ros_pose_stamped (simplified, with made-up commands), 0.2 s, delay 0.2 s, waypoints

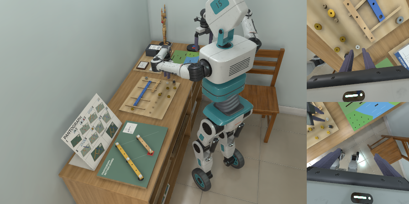R 417 -143 331, 0 0 -100, 0 -100 0, 128. L 554 119 87, 0 0 -100, 99 10 0, 32. Base. Camera -918 1071 1344, 66 -36 -66, -53 -84 -8
right_pose: {position: {x: 0.4173, y: -0.1433, z: 0.3315}, orientation: {x: -1.000, y: 0.000, z: 0.000, w: 0.000}}
right_gripper: {position: 0.1280}
left_pose: {position: {x: 0.5539, y: 0.1186, z: 0.0871}, orientation: {x: 0.670, y: 0.742, z: 0.001, w: 0.001}}
left_gripper: {position: 0.0322}
base: {forward: 0.0000, left: 0.0000, turn_left: 0.000}

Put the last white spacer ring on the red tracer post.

right_pose: {position: {x: 0.4173, y: -0.1434, z: 0.3314}, orientation: {x: -1.000, y: 0.000, z: 0.000, w: 0.000}}
left_pose: {position: {x: 0.5540, y: 0.1189, z: 0.0792}, orientation: {x: 0.676, y: 0.737, z: -0.001, w: 0.002}}
